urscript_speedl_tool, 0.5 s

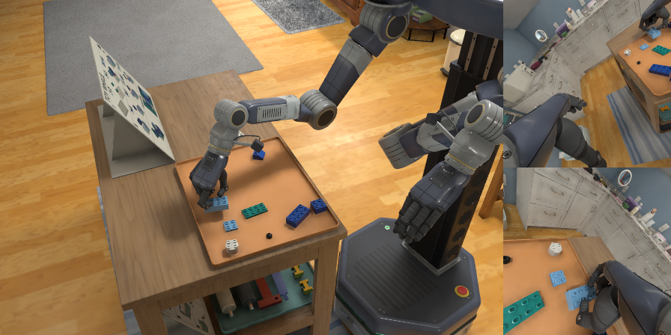R -138 873 873, 0 100 0, -59 0 -81, 15, tips 17 25 107, 18 67 108, 7 44 65, -10 41 57, -22 41 52. L 317 740 673, 0 100 0, 85 0 53, 96, tips 15 12 123, 21 -106 124, 4 -106 125, -13 -107 122, -28 -104 102. Camera 920, -3 65 76, 100 5 0

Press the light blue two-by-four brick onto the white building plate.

speedl(in_tool([-0.018, -0.029, -0.018, -0.01, 0.01, 0.10]), a=5) # right
rq_move(254) # right
set_thumb([0.000, 0.000, 0.000]) # right
set_index([0.000, 0.000, 0.000]) # right
set_middle([0.000, 0.002, -0.003]) # right
set_ring([0.000, 0.000, 0.000]) # right
set_little([0.000, 0.000, 0.000]) # right
speedl(in_tool([0.000, 0.000, 0.000, 0.00, 0.00, 0.00]), a=5) # left
rq_move(0) # left
set_thumb([0.000, 0.000, 0.000]) # left
set_index([0.000, 0.000, 0.000]) # left
set_middle([0.000, 0.000, 0.000]) # left
set_ring([0.000, 0.000, 0.000]) # left
set_little([0.000, 0.000, 0.000]) # left
